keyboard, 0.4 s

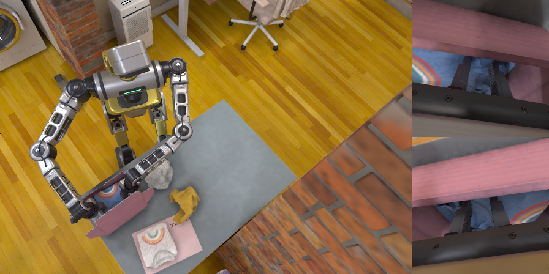R -333 1518 303, 30 94 15, -64 9 76, 30. L -239 1518 360, -20 94 -27, 64 -8 -77, 30. Base. Camera 1546, 8 90 42, 100 -8 0

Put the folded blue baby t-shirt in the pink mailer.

R> a1 w1 x7 L> a2 w2 x7
